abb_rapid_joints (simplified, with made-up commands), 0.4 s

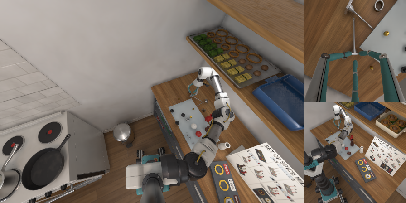R joints 79 52 -66 51 -105 96 62, 643 -477 76, -1 1 -100, -42 91 1, 28, tips 0 -20 200, 18 10 199, -18 10 200. Torso joints 363. Base. Camera 71 -17 1011, 48 -4 -88, -10 -100 -1
MoveAbsJ [78.7,52.1,-65.8,51.2,-104.9,96.0,62.0], v10, fine, tool0;
g_MoveTo 28.0;
Set_thumb [0.0,-20.2,199.6];
Set_index [17.8,10.3,199.2];
Set_middle [-17.8,10.1,199.9];
Set_torso [363.2];
Set_base [0.0,0.0,0.0];

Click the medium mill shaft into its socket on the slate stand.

MoveAbsJ [78.9,51.7,-65.9,50.4,-105.4,95.3,61.7], v20, fine, tool0;
g_MoveTo 27.7;
Set_thumb [0.0,-19.4,199.6];
Set_index [17.3,9.5,199.4];
Set_middle [-17.8,10.0,199.9];
Set_base [0.0,-0.1,0.0];
